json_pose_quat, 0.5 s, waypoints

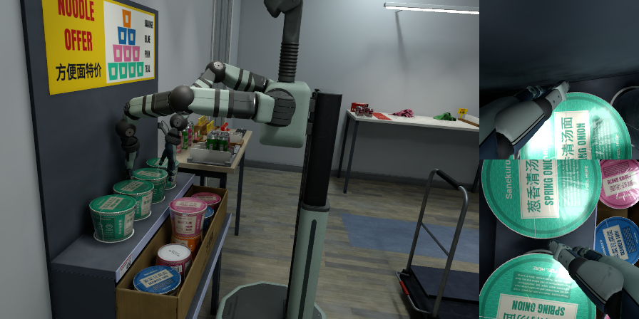R 534 74 321, 63 52 -58, -40 -43 -81, 37, tips 58 73 73, 28 118 84, 5 127 88, -19 120 84. L 563 109 329, -50 -67 -55, -57 -22 79, 36, tips 58 -74 73, 28 -118 83, 5 -127 88, -18 -117 87. Base. Camera 57 1338 773, 11 -95 -29, -99 -13 7
{"right": {"position": [0.534, 0.074, 0.321], "rotation": [0.407, -0.818, 0.348, -0.211], "gripper": 0.037, "thumb": [0.058, 0.073, 0.073], "index": [0.028, 0.118, 0.084], "middle": [0.005, 0.127, 0.088], "ring": [-0.019, 0.120, 0.084]}, "left": {"position": [0.563, 0.109, 0.329], "rotation": [0.471, 0.779, -0.407, -0.074], "gripper": 0.036, "thumb": [0.058, -0.074, 0.073], "index": [0.028, -0.118, 0.083], "middle": [0.005, -0.127, 0.088], "ring": [-0.018, -0.117, 0.087]}, "base": [0.000, 0.000, 0.000]}

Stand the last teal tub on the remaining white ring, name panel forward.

{"right": {"position": [0.541, 0.068, 0.389], "rotation": [0.437, -0.865, 0.192, -0.153], "middle": [0.005, 0.128, 0.088]}, "left": {"position": [0.555, 0.114, 0.396], "rotation": [0.465, 0.844, -0.268, 0.007], "middle": [0.005, -0.128, 0.087], "ring": [-0.019, -0.120, 0.084]}}
